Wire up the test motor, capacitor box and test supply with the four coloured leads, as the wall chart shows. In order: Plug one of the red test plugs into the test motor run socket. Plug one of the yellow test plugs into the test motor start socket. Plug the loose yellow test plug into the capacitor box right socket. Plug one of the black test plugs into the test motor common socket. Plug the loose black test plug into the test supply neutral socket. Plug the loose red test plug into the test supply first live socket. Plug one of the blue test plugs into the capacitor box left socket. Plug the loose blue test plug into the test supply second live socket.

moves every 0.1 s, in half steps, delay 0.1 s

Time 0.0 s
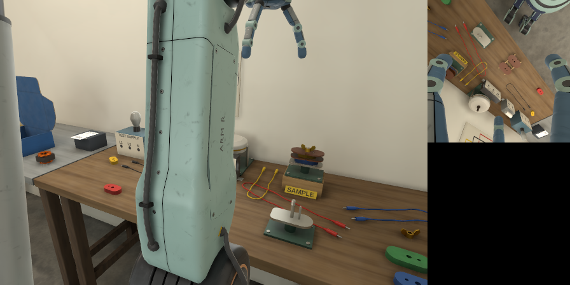C520 R531507397499600499401499510142t500418647i571541647m429541647e499484326

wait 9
R502502501t500501500i499500500m501500500
R506512502499502497500t500512500i490494500m510494500
R512522503501504496500
R520534506499508494500t500510499i491495499m509495499
R526546507498512492500t500507499i491495499m509495499
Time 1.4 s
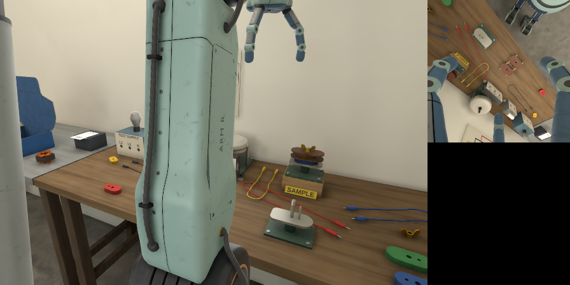C520 R532510397501600499401501512128t500428647i562536647m438536647e499484325

R532552509499512490500t500506500i490495500m510495500
R532554509499512490500t500505500i490494500m510494500
R535558508499512490500t500506500i489494500m511494500
R534558510498512489500t500507500i490494500m510494500
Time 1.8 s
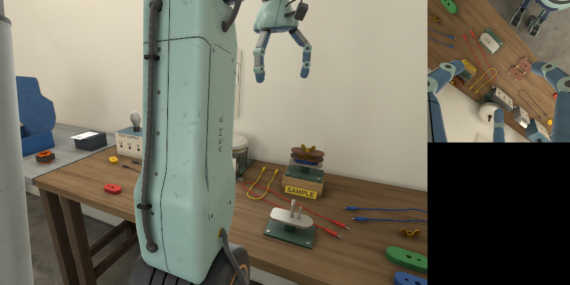C520 R539521399507600498402508521106t500436647i551530647m449530647e498484324

R532558509498512489500t500508500i490494500m510494500
R532558509499512490500t500509500i490494495m510494495
R534558510498514492500t500509500i490494491m510494491
R534556510497512491500t500509500i488493487m512493487
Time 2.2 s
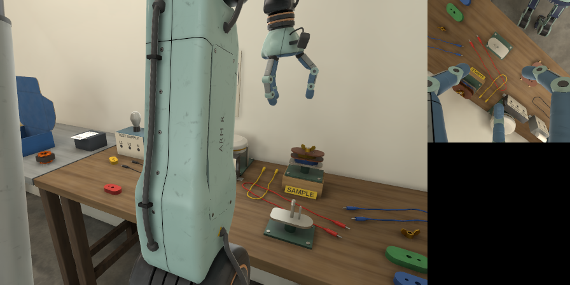C520 R546534401514599495406515529080t500446646i539522645m461522645e499484326

R534558510498512489500t500511495i490494490m510494490
R532558509498512489500t500512492i490494495m510494495
R532558509497512491500t500512489i491495498m509495498
R534556510497512491500t500513491i495497500m505497500
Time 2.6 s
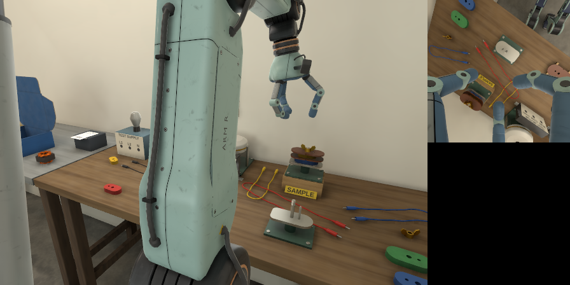C520 R554547402521597491410523538049t500460642i525514633m475514633e501485330

R536558511497512491500i496498500m504498500
R534558510497512491500t500507497
R532556509497512491500t500505499
R532556509495512490500t500505500
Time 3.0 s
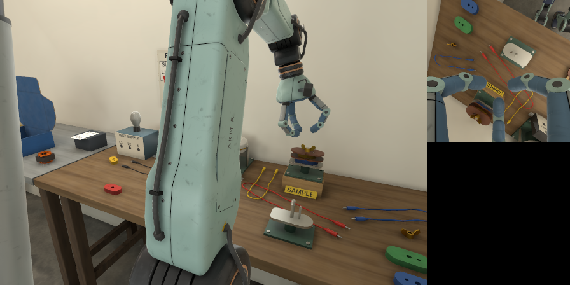C520 R561559404526596486416530545031t500473633i519511633m481511633e505487336

R534558510494512491500t500505500
R534560510495512492500t500504498i497498498m503498498
R534558510495512492500t500500499i500499500m500499500
R534558510495512492500t500500501
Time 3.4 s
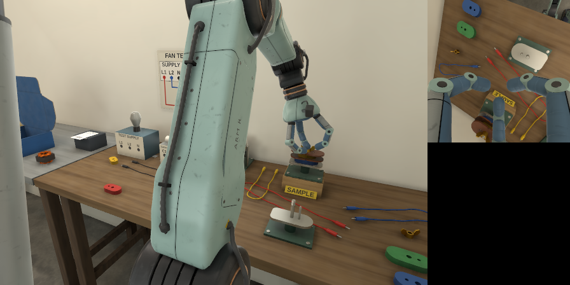C520 R569572406530593479422537551025t500479632i518511632m482510632e510491345

R534558510494512491500t500500501i501501501m499501501
R534556510495512490500
R534556510495512492500
R534558510495512492500
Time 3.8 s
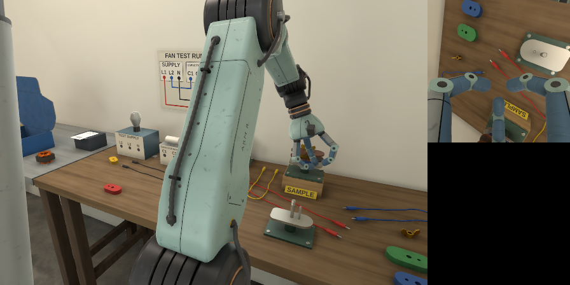C520 R577585408534590472430544556025t500479633i518510633m482510633e515497354

R534558510495510492500
R535558508495510492500
R533558507494510494500
R532560506494510494500
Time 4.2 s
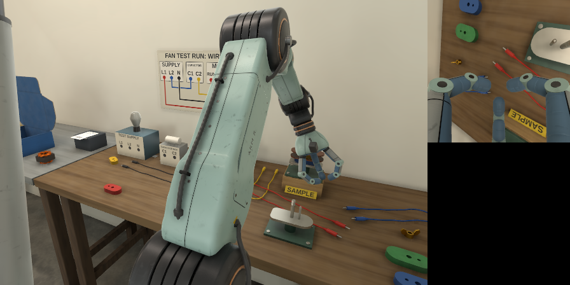C520 R584597410536587465437550560026t500479633i518511633m482511633e521505363

R528562504496508495500
R526562500498506496500
R521556497
R516550494
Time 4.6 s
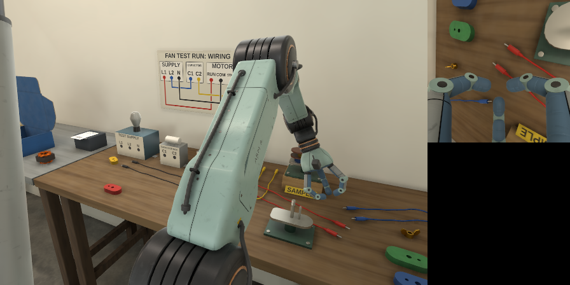C520 R591611410536584460443554562026t500479633i518511633m482511633e528514371

R512538493
R507528493
R503516495
hold
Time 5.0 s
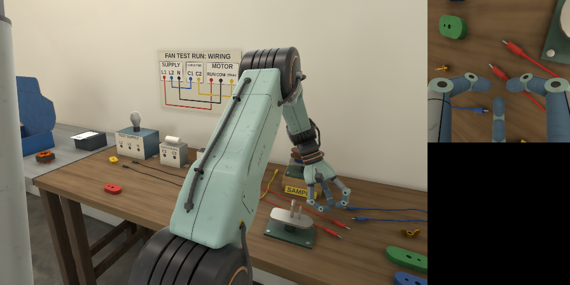C520 R593619409536584460444554562026t500479633i518511633m482511633e530518373

hold
R505508496498500499500
R511520490
R512524489
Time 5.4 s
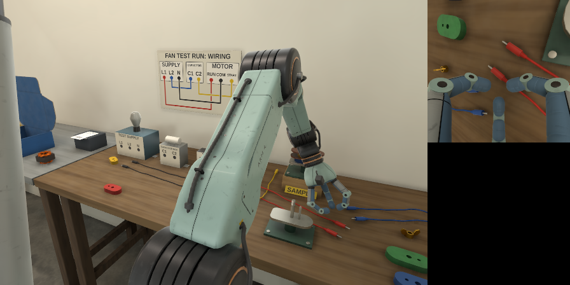C520 R594621408536584459444555562026t500479633i518511633m482511633e531519373

R510524488
R508524491
R506524494
R502520497
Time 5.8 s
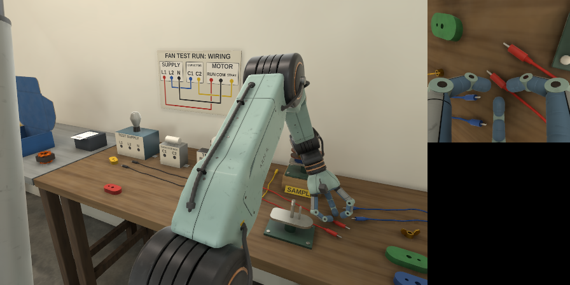C520 R596626406537584459444555562026t500479633i518511633m482511633e533521374

R501516498
R500512500
R500510500
hold
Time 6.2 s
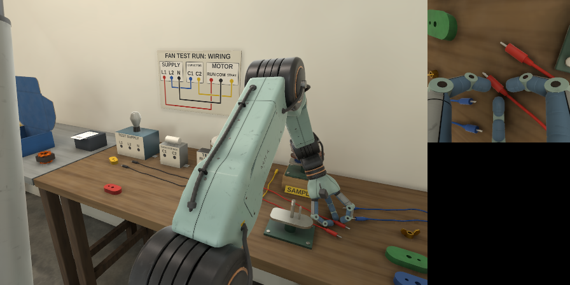C520 R596629405537584459444555562025t500479633i518510632m482510632e534522375

Rt500505500i496499501m504499501
hold
Rt500505500m504499501
Rt500504500i495499500m505499500
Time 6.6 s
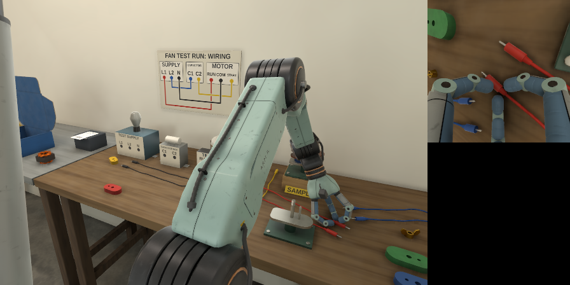C520 R596630406536584460444554562018t500483633i516507632m485507632e534522375

Rt500504500i495499500m505499500
Rt500499500i495499500m505499500
Ri495499500m505498500
Ri495499500m504498500
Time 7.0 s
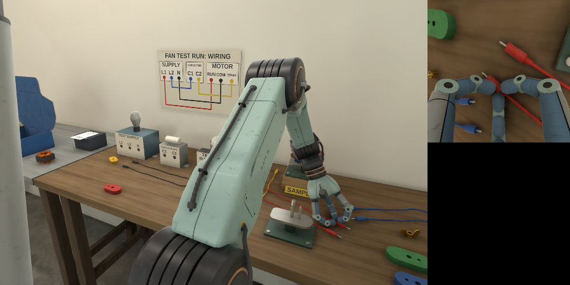C520 R596630405537584460444555562010t500485632i511505632m490505633e534522375

Rt500501500i499501499m501500499
Rt500503498i497500497m503500497
Rt500504498i496500497m504499496
Ri496499498
Rt500502500m504499498
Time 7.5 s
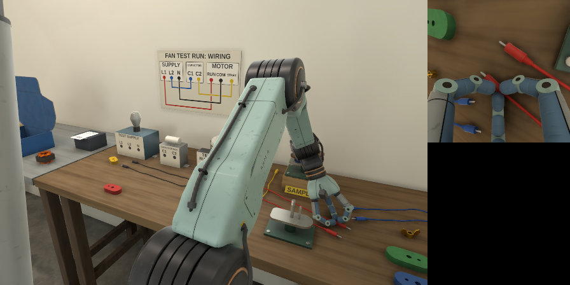C520 R596630405537584459444555562007t500486631i510504632m491504632e534523375

hold
hold
R500496500
R500486500t500501500i493498496m507498496
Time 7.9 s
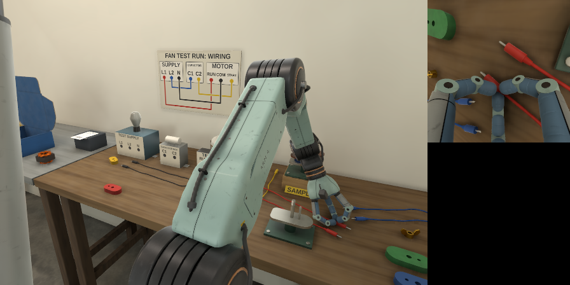C520 R596630405537584459444555562006t500488630i510504632m491504632e534523375

R496468502t500502500i492498495m507497495
R486450507t500504499i492497495m508497495
R462438518498490499500t500504498i491497494m509496494
R437436531498480499500t500504498i490496494m510496494
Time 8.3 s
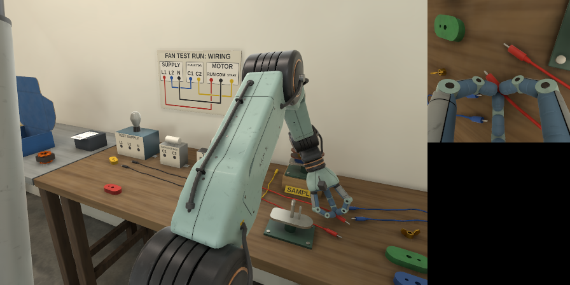C520 R594622407537584460443555561005t500489630i510504632m491504632e532519373

R413446542499466497500t500504498i489495493m511495493
R399460549498454496500t500503499i488496492m511496492
R390472552497448498500t500504499i487495491m512495491
R387482553497444498500t500505498m513495490
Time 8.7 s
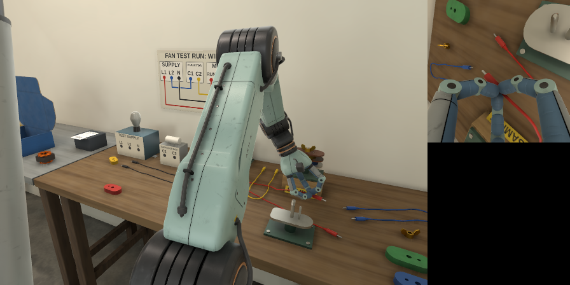C520 R575611417549582471430557542002t500492629i509503632m491503632e519509369

R387490553498442496500i486495490m514494490
R389496554499442497500
R389498554499442497500i486494489
R390500552499442497500
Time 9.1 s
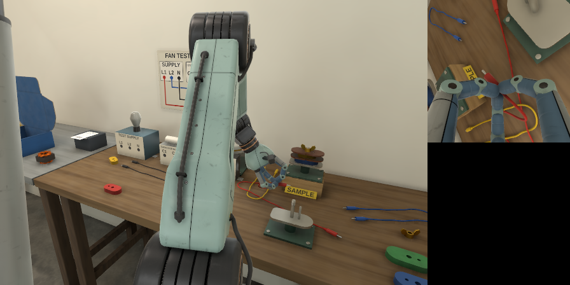C520 R551609429559580493420559508001t500492629i509503633m491503633e506503366

R387500553499440497500
R390502552502440497500
R391502553502440497500
R391502553501440498500
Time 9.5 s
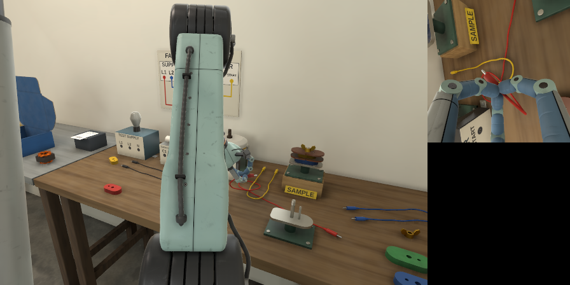C520 R527609442559578521427562473001t500492629i509503633m491502633e497501364

R392504552501442498500
R390506555504440498500
R392508556504440498500
R399512556503444499500
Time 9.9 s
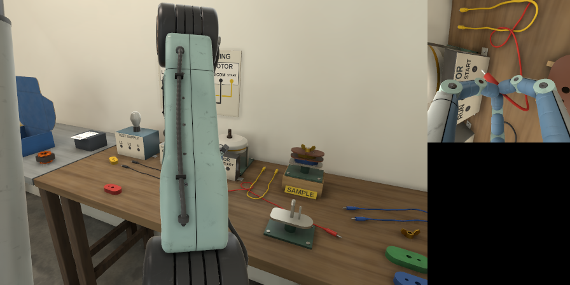C520 R503610454546577545447564445001t500492629i509503633m491502633e491501364

R414520559503452499500
R437530560503464499500
R471534552502480501500
R494530542
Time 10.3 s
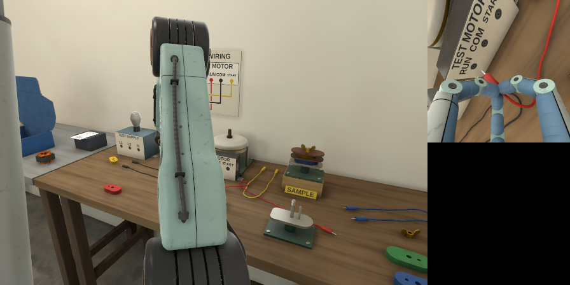C520 R485615467530576558467565431001t500492629i509503633m491502633e487506369

R506518523
hold
R502500501
R500498500502500501500
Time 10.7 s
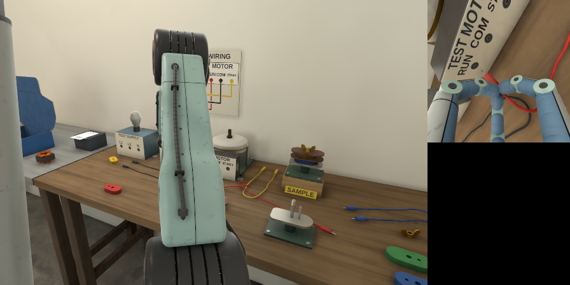C520 R486618471529576558468565431001t500492629i509503633m491502633e486510373

hold
hold
hold
hold
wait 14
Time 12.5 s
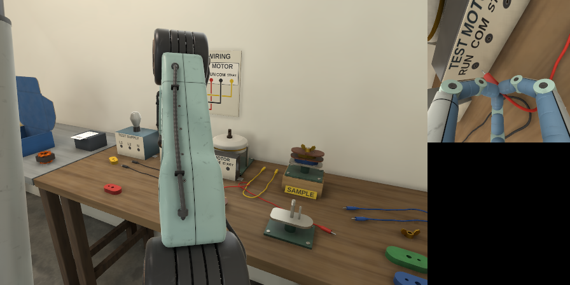C520 R486618471528576559467565432001t500492629i509503633m491502633e486510373

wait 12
R502500501
R501500506
R502498508
R503498509498498499500
R503498509
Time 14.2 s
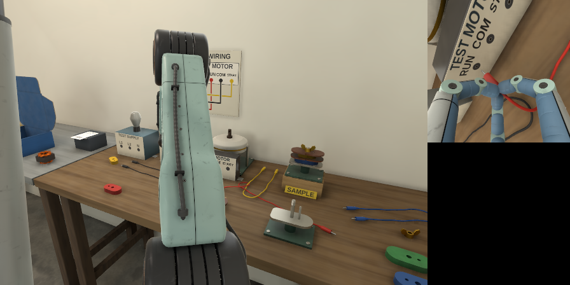C520 R486618472528576559468565432001t500492629i509503633m491502633e486511374

R503498509
R505500508
R505500508499498502500
R502500508
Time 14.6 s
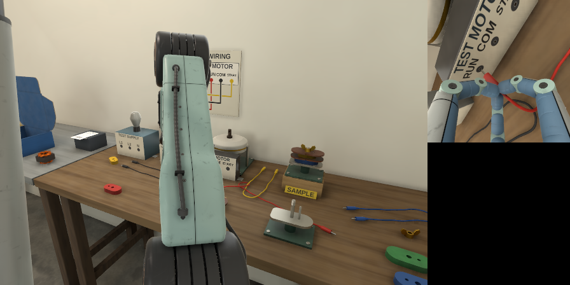C520 R487618474528576559468565431001t500492629i509503633m491502633e487511374

R500502507500500500500
R498506506
R497506505
R498504503
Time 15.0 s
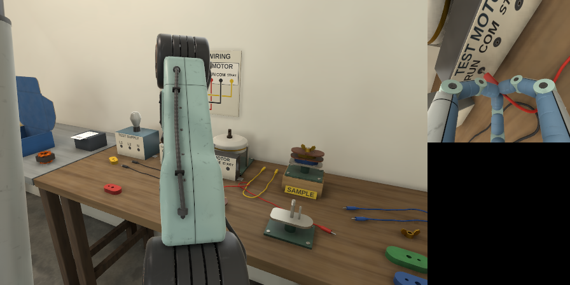C520 R487618476527576558468564430001t500492629i509503633m491502633e487512375

R499504504
R501504506
R501500506
R504498505
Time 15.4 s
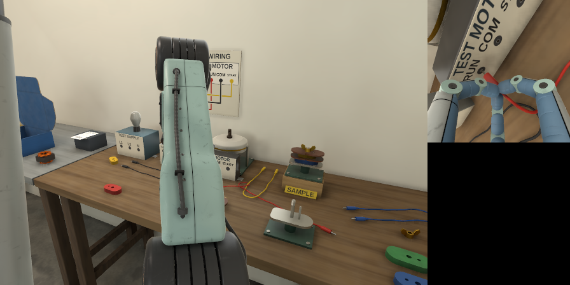C520 R487619477527576558468564430001t500492629i509503633m491502633e487513376

R506498506
R505498508
hold
hold
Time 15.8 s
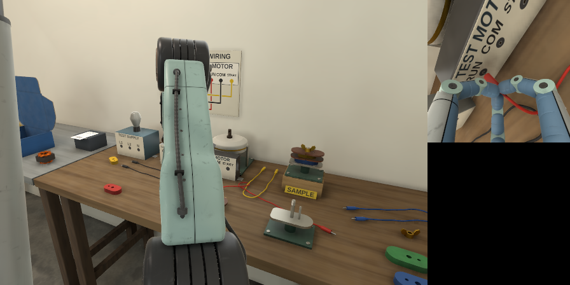C520 R487619478527576558468564430001t500493629i509503633m491503633e487514376

hold
hold
Rt500505497i485494488m516493488
R502500504t500506497i484493488m516493487
R505500508i484493487
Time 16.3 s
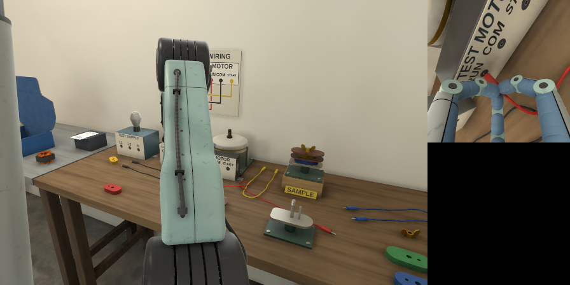C520 R488619478527576558468564430001t500493629i509503633m491503633e487514377

R505500510
R507500512
R507500514
R509500515
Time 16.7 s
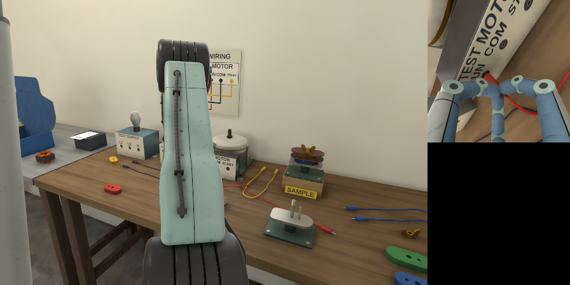C520 R488619479527577558469564430001t500494629i509504633m491504633e487514377

R508500513
R506500509
hold
hold
R503500502i485492488m516492488
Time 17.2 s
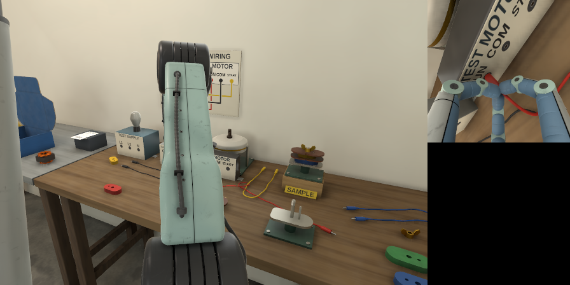C520 R488619480527577558469564430001t500494629i509504633m491504633e487515378

R499500494t500498500i492497493m508497493
R497500491t500489503i504503498m496503498
R494496484t500486504i509507499m491507499
R489480474t500489503i511508501m490509500
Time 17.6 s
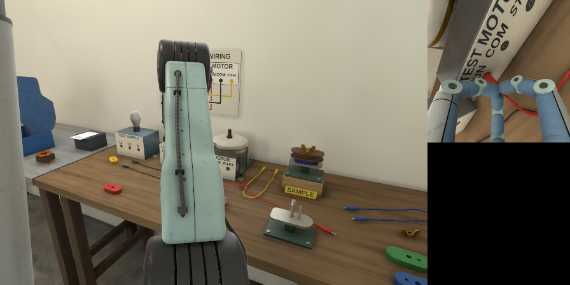C520 R488619479527576558468565430003t500490630i509503632m491503632e487514377

R485460464i507505501m493505501
R489430462t500498500
R501406465
R539400485496502502500
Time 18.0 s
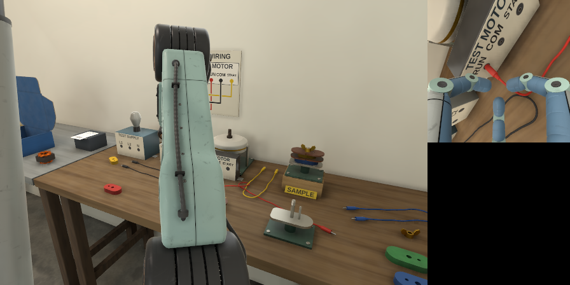C520 R485610473527576559469565431026t500480633i518510632m482511632e487507370

R577410507493506503500
R608438528493506503500
R625468536493506503500
R631490540493506503500
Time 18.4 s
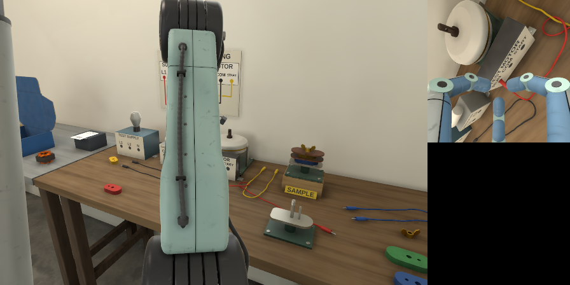C520 R500591473527579555465562430026t500479633i518511632m482511632e494500362

R633500541493504503500
R630512539493504503500
R628528538494504501500
R611560534497504501500
